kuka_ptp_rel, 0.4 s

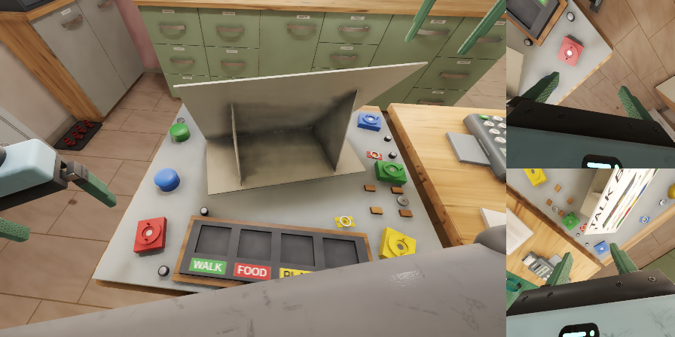R joints 154 54 -98 84 -72 111 -100, 512 -377 308, -1 0 -100, 75 67 -1, 69. L joints 114 61 -63 136 -77 106 -87, 357 252 162, 1 -1 -100, -30 95 -1, 110. Torso joints 368. Base. Head -9 54. Camera 200 -12 440, 58 -9 -81, -16 -99 0

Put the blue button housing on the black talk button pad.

R: PTP_REL {A1 -4.98, A2 1.27, A3 -2.06, A4 -1.53, A5 -3.66, A6 -5.70, A7 11.86}
